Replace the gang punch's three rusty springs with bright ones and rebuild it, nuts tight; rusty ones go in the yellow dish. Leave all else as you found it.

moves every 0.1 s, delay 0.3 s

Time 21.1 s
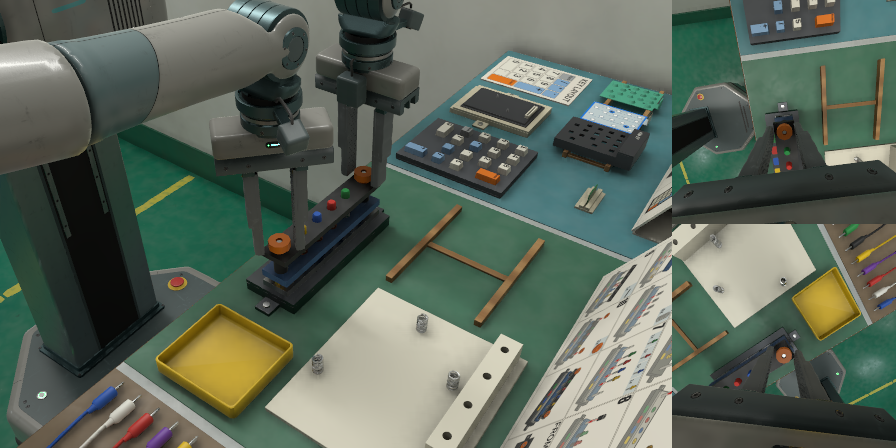C539 R482635404500600500400500501038e424554344 L509635441500600500568500427038e540545517

R500499501500575500500 L500499500500575500500
R499499501500576500500e500489503 L499499501500575500500e503513500
R499499501500575500500 L499499501500575500500
R499499501500575500500 L499499501500575500500
R499499501500575500500e500488504 L499499501500575500500e503512499
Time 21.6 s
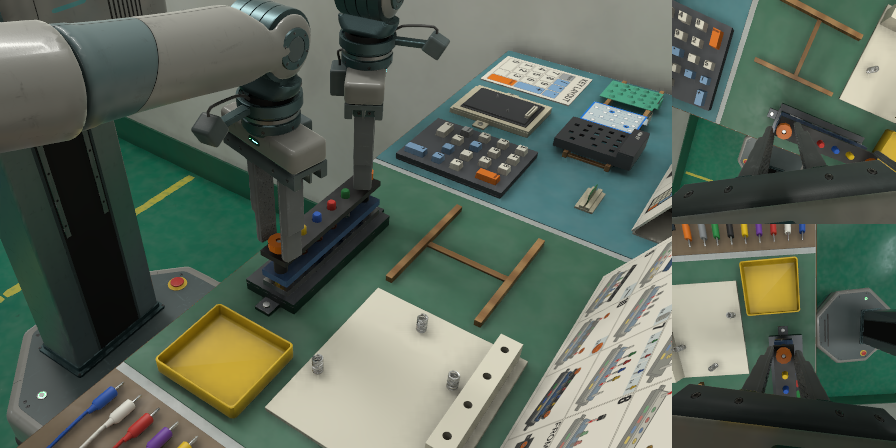C539 R482635404499600500451499587038e423550345 L509635441500600500470500404038e542551517

R499499500499576500500 L500500501500574500500
R499499500499576500500 L500499500500565500500
R499499501499575500500e501486506 L499500500500553500500e501507499
R499499501500575500500 L499499500500534499500
R499499500500575500500 L499499500500518499500
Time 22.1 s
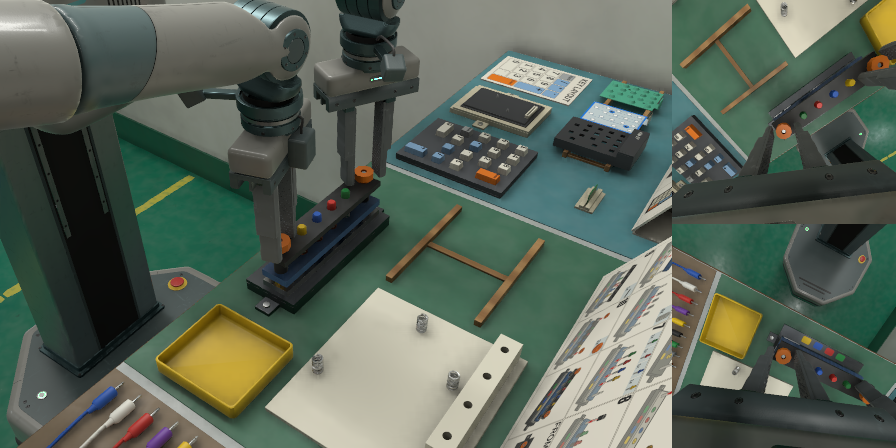C539 R482635404499600500559500581038e423545346 L509635441499600500401499485038e543555518

R499499500500576500500e501485507
R499499500500572500500 L499499501500502500500
R500499501500552500500
R499499501500530500500
hold
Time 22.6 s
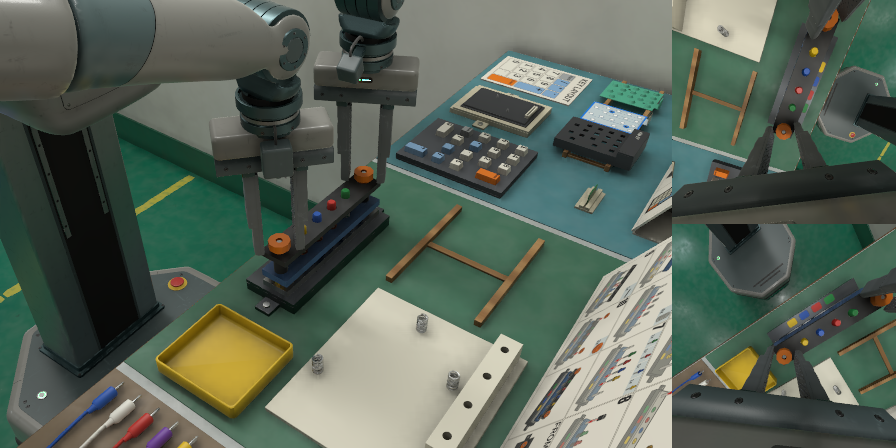C539 R482635404500600501600500500038e423539349 L509635441500600500401500515038e543555517

R499499500500503500462 L499499500500500500462
hold
hold
hold
R498499501500496500500
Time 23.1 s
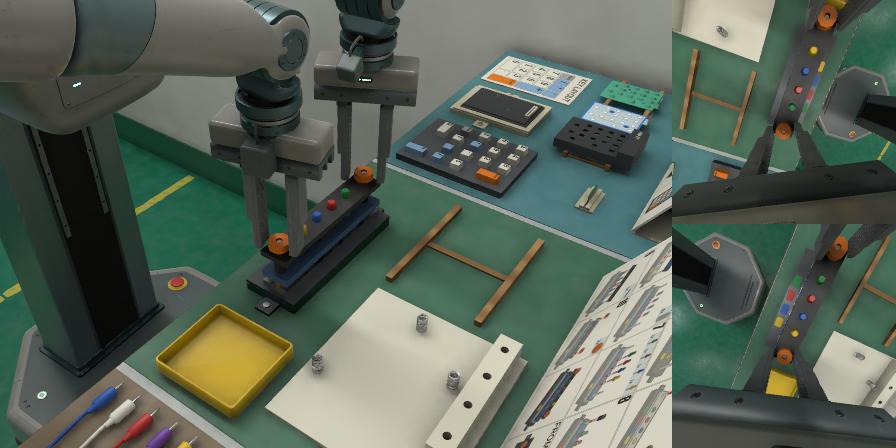C539 R482635404500600501594500465026e423537350 L509635441500600500401500515026e543555518

R498499501500477500500
R498499501500455500500
R498499501500437500500e502514495
R499499501500428500500 L499499501500498500500
R499499501500425500500 L499499501500487500500
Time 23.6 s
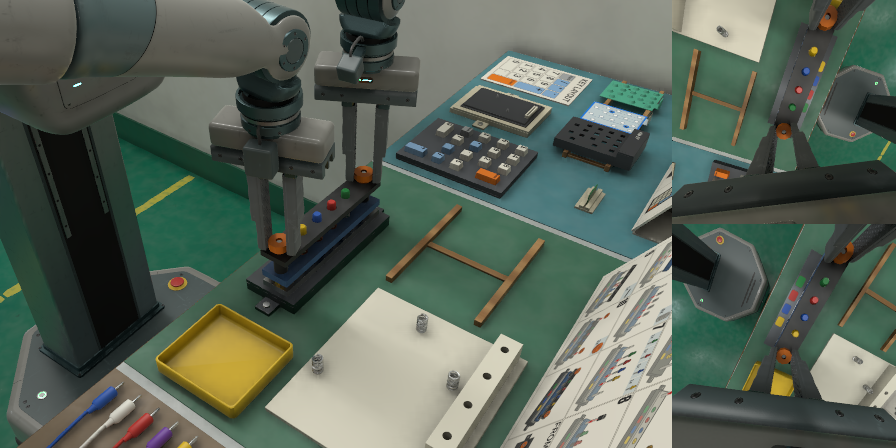C539 R482635404500600501600500492025e423539349 L509635441500600500401500515026e543555518

R499499501500424500500 L499499501500473500500
R499499501500424500500e501516494 L499499500500455500500
R499499501500424500500 L499499500500440500500
R499499501500424500500 L499499500500431500500e498491499
R499499501501424500500 L499499501500426500500
